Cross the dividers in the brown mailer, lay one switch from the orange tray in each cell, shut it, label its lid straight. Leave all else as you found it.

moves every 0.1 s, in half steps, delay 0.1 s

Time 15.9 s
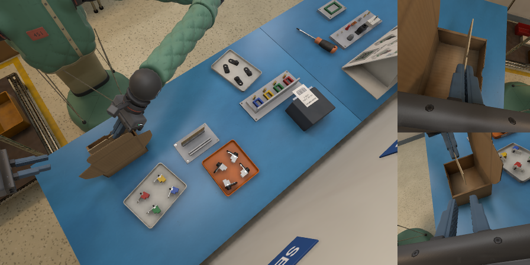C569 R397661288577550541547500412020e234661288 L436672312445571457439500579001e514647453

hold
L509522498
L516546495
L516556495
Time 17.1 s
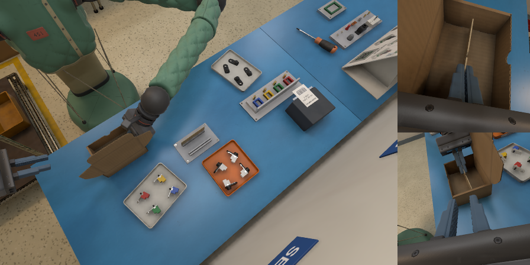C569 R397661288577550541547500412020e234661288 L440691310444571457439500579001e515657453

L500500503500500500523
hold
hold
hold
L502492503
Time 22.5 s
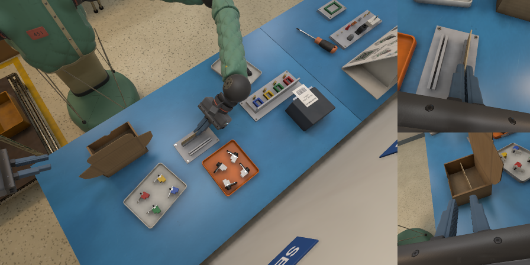C569 R397661288577550541547500412020e234662288 L503689322444571457439500579001e519662471

L491418504498496501500
L474424515500488500500
L450442523500476500500
L435468529500468500500e502476549
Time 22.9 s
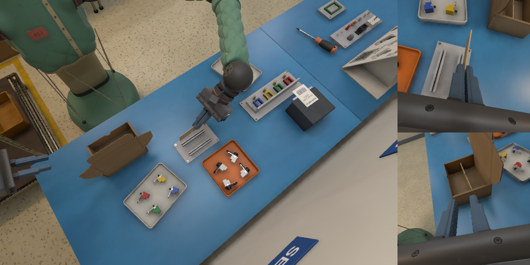C569 R397661288577550541547500412020e234662288 L499673324447570453434500575001e519655476

L430482530500466500500e501476547
L429488531500464500500e499478546
L429492531500464500500e498478537
L432492526500466500500e498478527
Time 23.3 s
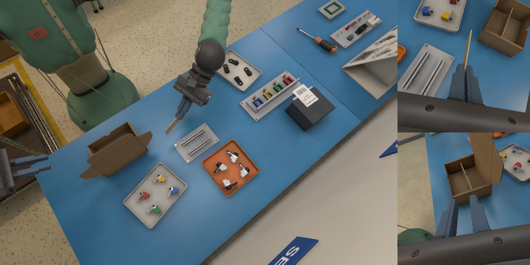C569 R397661288577550541547500412020e234662288 L486670329459571442418500558001e519650486

L436492518498466501500e496472511
L440494510501464502500
L442496503501464502500
L444496495500464500500
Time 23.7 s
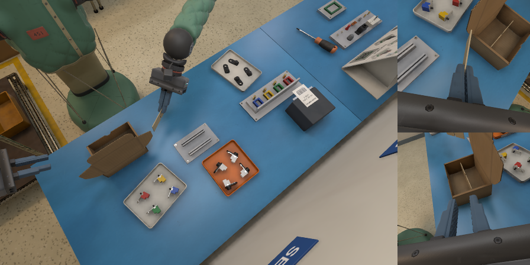C569 R397661288577550541547500412020e234662288 L472669333475571433406500534001e518643491

L448498491500464500500
L451498485500464500500
L456500481501464502500e491466434
L456498478501466502500e487466427
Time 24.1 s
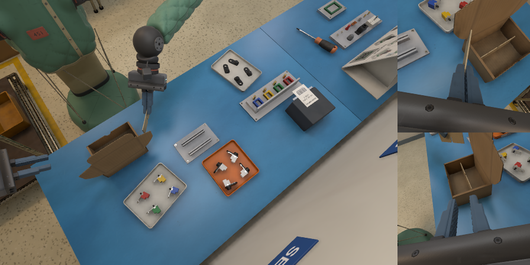C569 R397661288577550541547500412020e234662288 L461669331494570429400500508001e517636484

L456498475500464500500e486470418
L458500474500464500500e481470412
L459500473500464500500
L458500474500464500500
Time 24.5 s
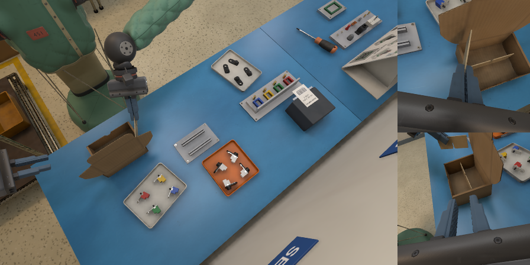C569 R397661288577550541547500412020e234662288 L452669325512571431402500482001e514628469

L459500476500464500500
L457504473500464500500
L455512467500466500500e458478391
L456520465500470500500e456486395
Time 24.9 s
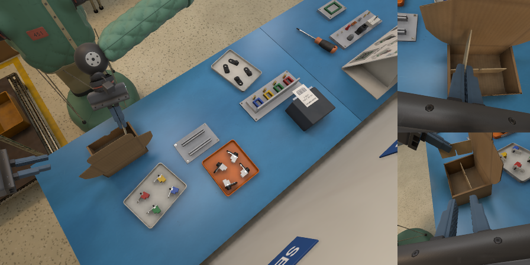C569 R397661288577550541547500412020e234662288 L441671317533571438412499453001e505620443

L463522468500474500500e460496407
L473518478500482500500
L488506491
hold
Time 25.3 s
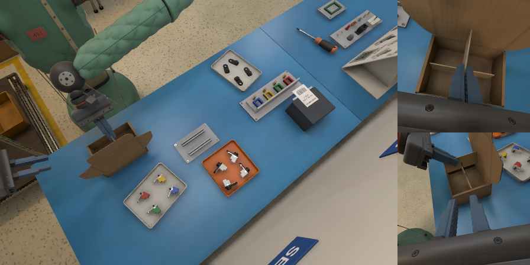C569 R397661288577550541547500412020e234662288 L434675310543571444421500439001e499619430

hold
hold
L498500501
L500504500499500498500
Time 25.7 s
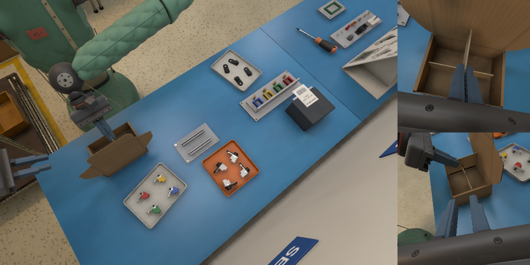C569 R397661288577550541547500412020e234662288 L434675311542571444420500439001e499619430

L502506499
L501508502
L501508502
L501508502
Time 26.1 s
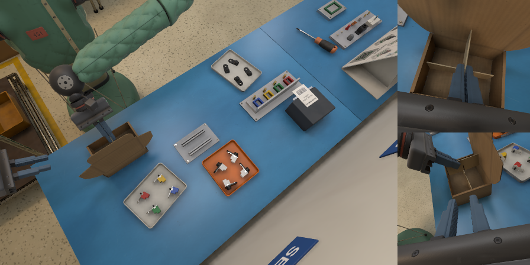C569 R397661288577550541547500412020e234662288 L434677310543571444420500439001e499620429

L500508500
L500510500
L501508502
L501508504
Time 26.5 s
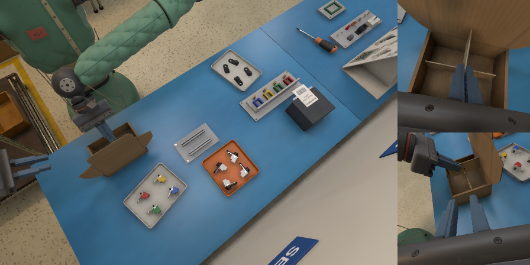C569 R397661288577550541547500412020e234662288 L434680310543571444420500439001e499622429

L501508504
L500508503
L500508503
L500508503
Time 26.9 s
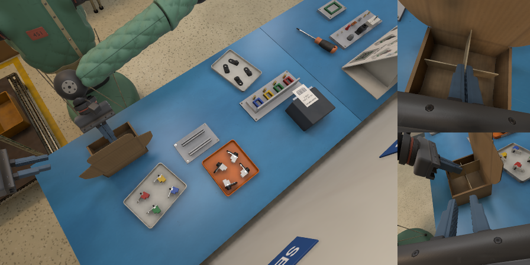C569 R397661288577550541547500412020e234662288 L434682310543571444420500439001e499623428

L500508503e498508491
L500510503e498508491
L501508502
L501508502
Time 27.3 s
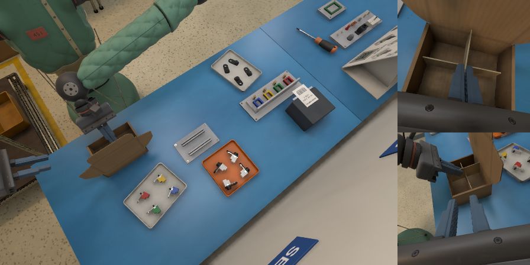C569 R397661288577550541547500412020e234662288 L434685310543571444420500439001e499624428

L500508503
L500508503
L500508503
L498508501
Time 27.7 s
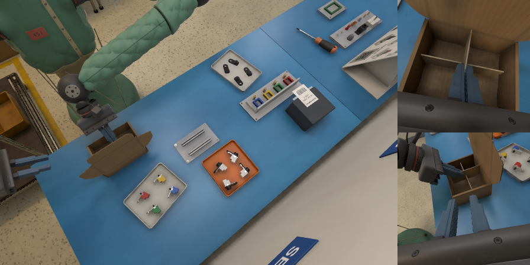C569 R397661288577550541547500412020e234662288 L434687309543571444420500439001e500625427

L497508502
L497508502
L497508502
L498508501
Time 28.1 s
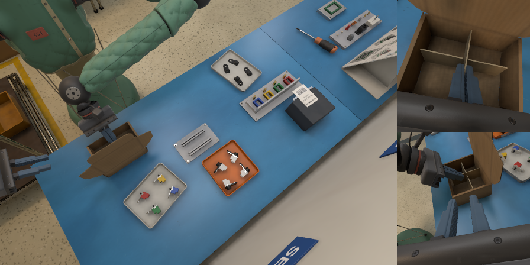C569 R397661288577550541547500412020e234662288 L434690309543571444420500439001e500627426

L498506501
hold
hold
hold
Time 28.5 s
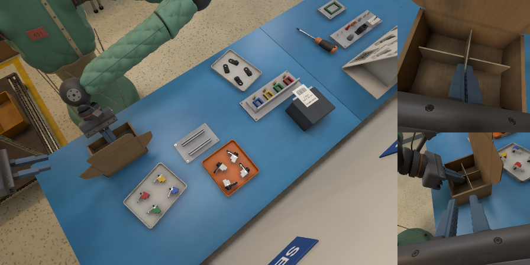C569 R397661288577550541547500412020e234662288 L433691309543571444420500439001e500627426

L500496503500500500519
hold
hold
hold
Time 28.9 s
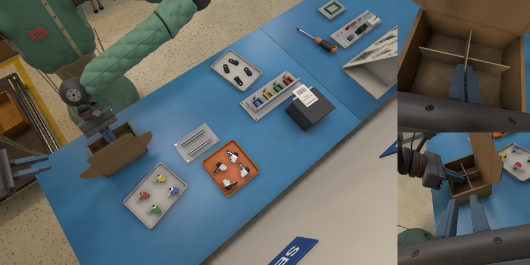C569 R397661288577550541547500412020e234662288 L433691309543571444420500439011e499627426

hold
hold
L498486507
L491466514e497484502
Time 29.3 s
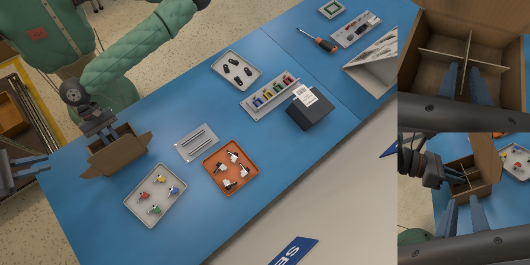C569 R397661288577550541547500412020e234662288 L433691309543571444420500439020e499627426

L487442520e493470508
L486424521e493466510
L502424523e500470523
L537436522
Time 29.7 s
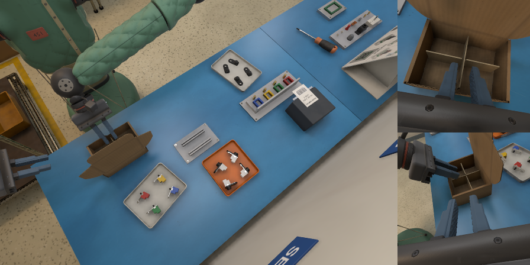C569 R397661288577550541547500412020e234662288 L431678313543570443420500440020e499619430

L570454523
L591476521
L600492520e533522567
L599498518e530522563
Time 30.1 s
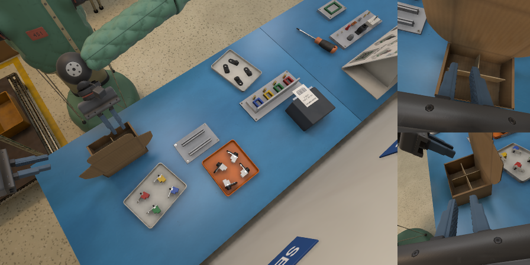C569 R397661288577550541547500412020e234662288 L447670317543571444420500439020e506620446

L598496516e529526561
L599496518e526528561
L600496517e521528554
L604496514e519526551
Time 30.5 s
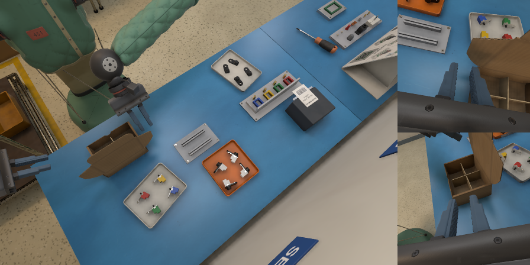C569 R397661288577550541547500412020e234662288 L468670320543571444420500440020e511625461

L603498507e515526539
L600500500501500502500e511526524
L600502492504500502500e509522516
L599504485504500502500e506520501
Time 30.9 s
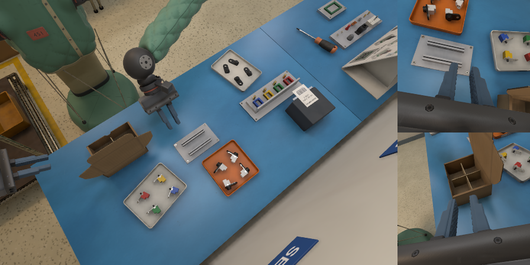C569 R397661288577550541547500412020e234662288 L490671321542572445420500439020e514629469

L597506479502498503500e504520492
L597508472502498503500e502518479
L592510466505500504500e500518467
L588510461505500504500e497516457
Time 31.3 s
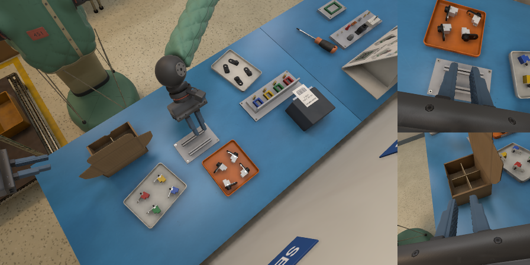C569 R397661288577550541547500412020e234662288 L509673316541574447421500439020e514631469

L590510460505500504500e495516451
L585510460505500504500e493516445
L576508465504498502500
L559506473502498503500
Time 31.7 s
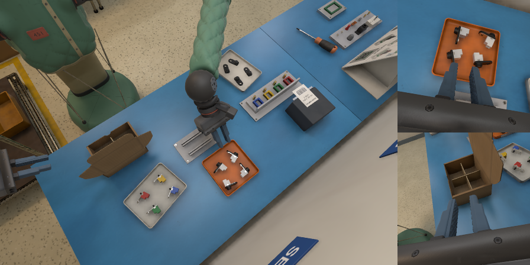C569 R397661288577550541547500412020e234662288 L529676307538578450421500439020e514633461

L538504484501500502500
L516498495
hold
hold
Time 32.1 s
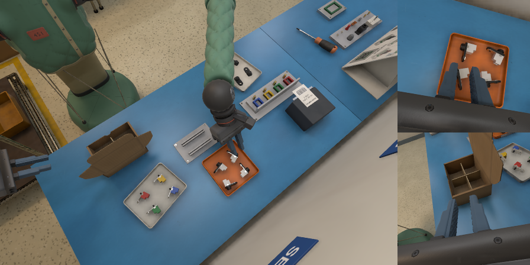C569 R397661288577550541547500412020e234662288 L538677302537579452421500439020e513635456

L500498503
L506512495
L516534481500498500500
L523550470
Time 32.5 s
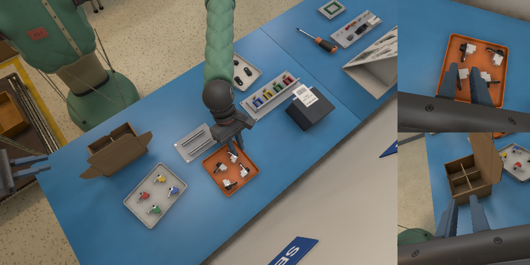C569 R397661288577550541547500412020e234662288 L538679301538579452421500439020e513637454

L526554468
L525548473
L519540478
L513524488
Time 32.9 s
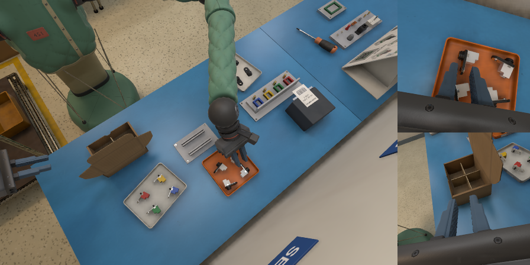C569 R397661288577550541547500412020e234662288 L543690294538579452421500438020e512641448

L505510496
Le494504479
hold
hold
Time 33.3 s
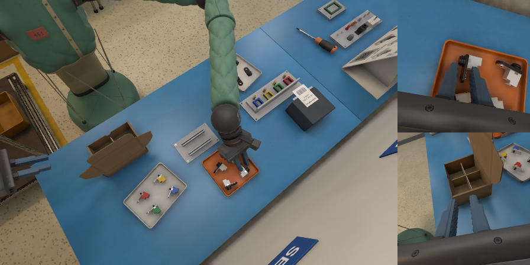C569 R397661288577550541547500412020e234662288 L545693292538579452421500438020e512642446

hold
L500498503500498500480
hold
hold
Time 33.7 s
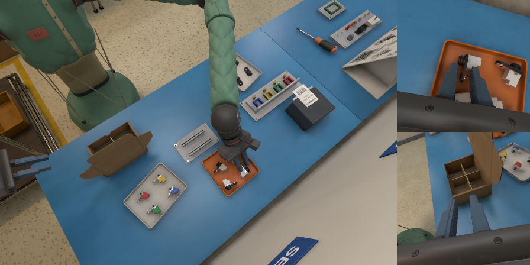C569 R397661288577550541547500412020e234662288 L545693292538579453422500437015e512642445

hold
hold
hold
L498482507
L494456512
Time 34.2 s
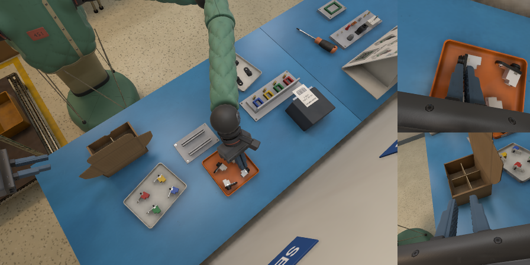C569 R397661288577550541547500412020e234662288 L545693292538579453422500437004e512642446

L488432517
L481420522
L463424528
L441442537497502500500e501474522
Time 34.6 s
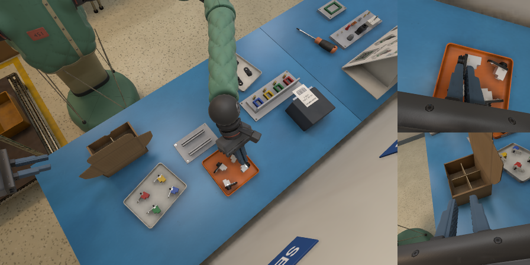C569 R397661288577550541547500412020e234662288 L542681295539579452422500437004e512637449

L423462544e503478530
L409478546497500500500e503486528
L407492546499500498500e504494525
L402494546498500497500e503494520
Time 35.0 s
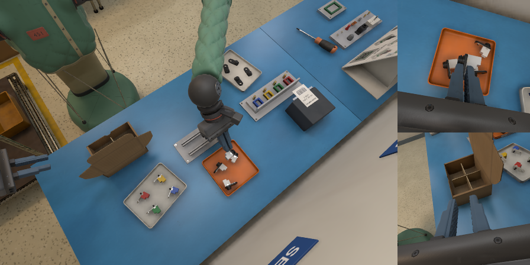C569 R397661288577550541547500412020e234662288 L524672305539577450422500438004e513631460

L402494549496500498500e503494520
L405492547e501494514
L405492547497500500500e500494510
L404494545498500497500e499494506
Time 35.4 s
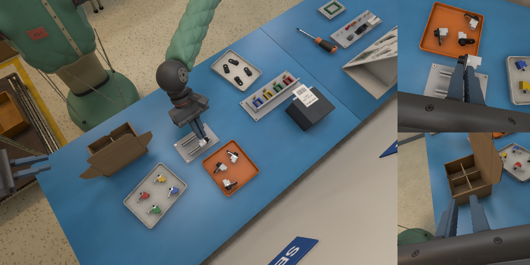C569 R397661288577550541547500412020e234662288 L503670314541575448422500438004e513628466

L404494545498502497500e498492501
L404492545e498490497
L401492545497500500500e496488491
L402494539e493486480
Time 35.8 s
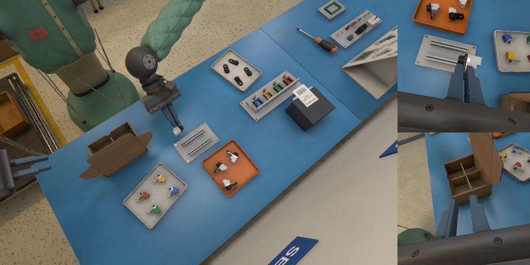C569 R397661288577550541547500412020e234662288 L484669323542574447421500438004e513626468

L398494527e488482464
L396496511504502502500e481480442
L396500488506502505500e475478421
L401502465509500508500
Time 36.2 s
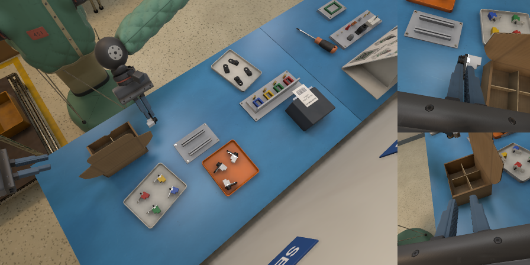C569 R397661288577550541547500412020e234662288 L462669328542574446421500439004e510621462

L410504448513500510500
L422508434514502512500e458494389
L430506427515502514500
L435506427515502514500
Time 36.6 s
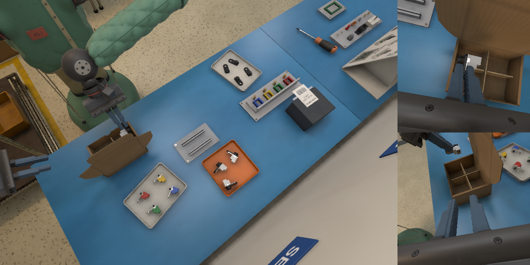C569 R397661288577550541547500412020e234662288 L441671315535582455421500439004e500616435

L439504433513502510500
L451504445510502507500
L469500466506500505500e472508446
L489498488e486504475
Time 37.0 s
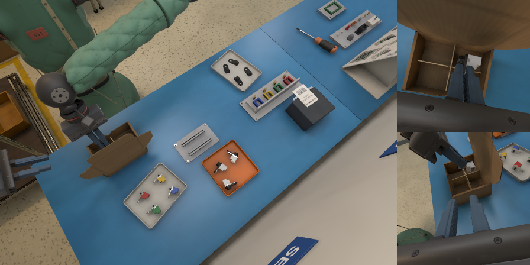C569 R397661288577550541547500412020e234662288 L429672301528589463420500440004e492617420

hold
hold
hold
L508518491501502502500
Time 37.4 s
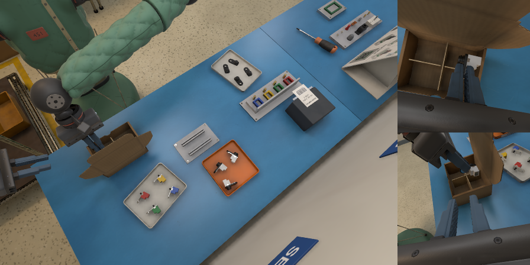C569 R397661288577550541547500412020e234662288 L428672300528589463420500440004e492616419

L517540482
L520554483501500502500
L515556486501500502500
L508552494
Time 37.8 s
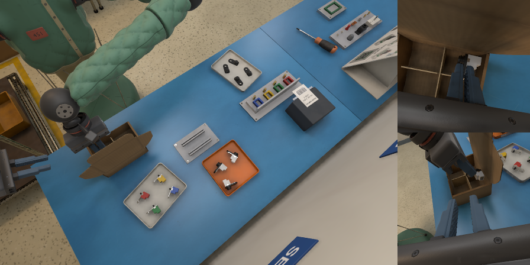C569 R397661288577550541547500412020e234662288 L431680297527589464420500440004e492622417

L503546500
L501534502e499522486
L500524503
L500508503
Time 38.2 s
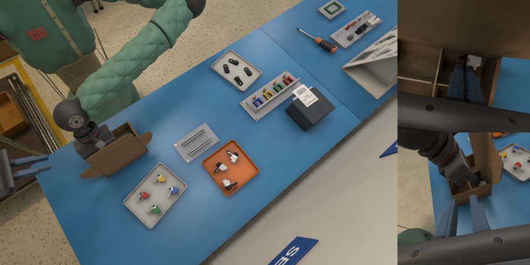C569 R397661288577550541547500412020e234662288 L432691296526590464420500440004e493627415

L500502503
hold
hold
L500496503500500500515
hold
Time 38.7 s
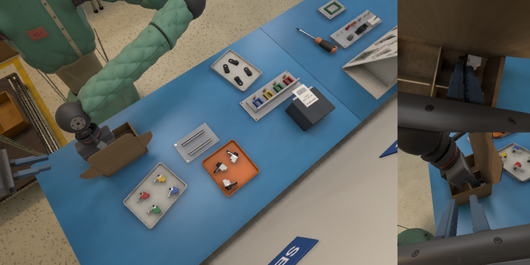C569 R397661288577550541547500412020e234662288 L432693296526590464420500440004e494628415

hold
hold
L500492503
L496470508
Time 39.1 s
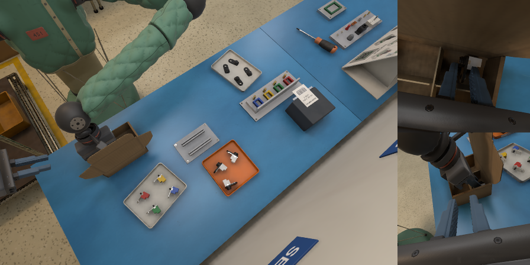C569 R397661288577550541547500412020e234662288 L432692296526590464420500440019e493627415

L491446514499500498500
L485426524
L484420532e494466512
L500422543498496497500e501462527
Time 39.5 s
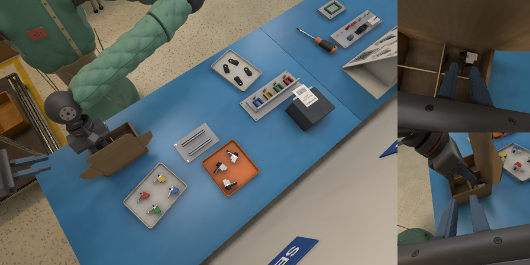C569 R397661288577550541547500412020e234662288 L429681299527589464420500440019e493623417

L524432555494494495500e513470543
L558458557491492492500e527486559
L585484553490490490500e538506567
L597498552489488488500e539512571
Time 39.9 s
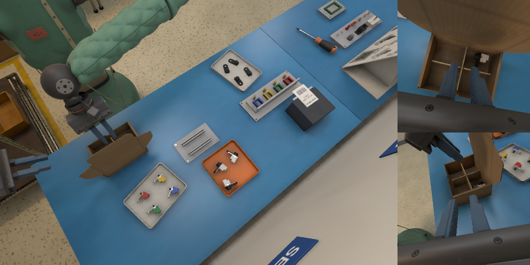C569 R397661288577550541547500412020e234662288 L437669310533586461423501437019e496615429

L599496551487488490500e538516574
L599494551487488490500e535518573
L597496549489488488500e532522569
L601498541490488490500e527520565
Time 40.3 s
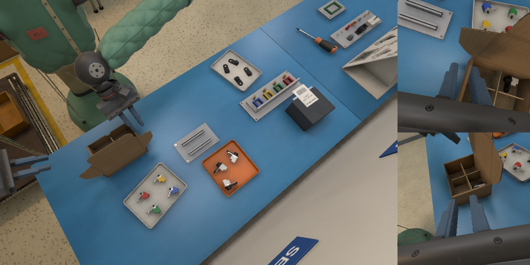C569 R397661288577550541547500412020e234662288 L461669321544578456429500429019e506618451

L607502532491488492500
L606502518494488495500
L608506506496488495500
L605508493499488498500e509522508
